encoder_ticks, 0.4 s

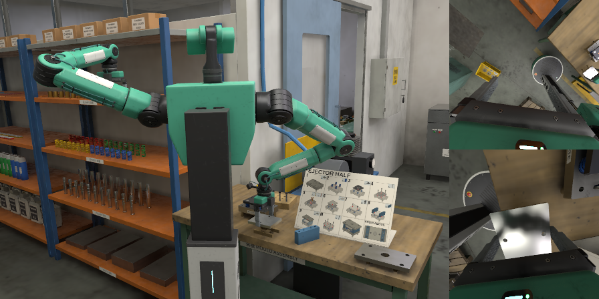R joints 50 47 -117 128 -150 71 41, 238 -189 72, 0 0 -100, 85 -52 0, 106. L joints 41 123 -18 120 125 -100 17, 301 503 643, 0 0 -100, 0 -100 0, 110. Torso joints 868. Base. Camera -1424 -196 773, 97 11 -22, 10 -99 -4
2622,2580,717,3510,343,2858,2519,106,2519,3442,1842,3416,3471,913,2236,110,868,0,0,2048

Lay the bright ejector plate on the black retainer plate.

2728,2581,710,3559,440,2873,2375,96,2518,3442,1843,3415,3471,912,2236,110,867,0,0,2048
